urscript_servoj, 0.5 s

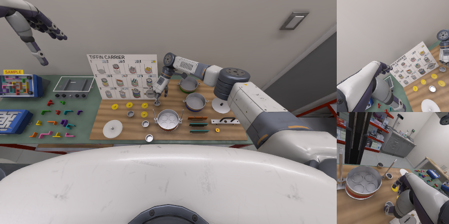R joints 68 3 -89 46 118 -84 -99, 504 43 134, -15 2 -99, -72 68 12, 37, tips 15 11 124, 15 82 125, 6 44 74, -10 40 66, -22 39 59. L joints 90 81 -53 125 85 -94 43, 433 342 510, 0 0 -100, -100 -1 0, 96, tips 15 12 123, 21 -106 124, 4 -106 125, -13 -107 122, -28 -104 102. Torso joints 877. Base. Head 0 63. Camera 113 0 719, 45 0 -89, 0 -100 0
servoj([1.1932, 0.0531, -1.5600, 0.8026, 2.0640, -1.4716, -1.7239]) # right
rq_move(157) # right
set_thumb([0.015, 0.011, 0.124]) # right
set_index([0.015, 0.082, 0.125]) # right
set_middle([0.006, 0.044, 0.074]) # right
set_ring([-0.010, 0.040, 0.066]) # right
set_little([-0.022, 0.039, 0.059]) # right
servoj([1.5790, 1.4068, -0.9320, 2.1860, 1.4914, -1.6342, 0.7515]) # left
rq_move(0) # left
set_thumb([0.015, 0.012, 0.123]) # left
set_index([0.021, -0.106, 0.124]) # left
set_middle([0.004, -0.106, 0.125]) # left
set_ring([-0.013, -0.107, 0.122]) # left
set_little([-0.028, -0.104, 0.102]) # left
set_torso([0.877])
set_base([0.000, 0.000, 0.0000])
set_head([0.0008, 1.1007])

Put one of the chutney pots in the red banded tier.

servoj([1.1138, -0.0020, -1.5915, 0.7375, 1.9636, -1.1545, -1.5923]) # right
rq_move(153) # right
set_index([0.015, 0.083, 0.125]) # right
set_middle([0.006, 0.043, 0.074]) # right
set_little([-0.021, 0.039, 0.060]) # right
set_base([0.000, 0.000, 0.0002])
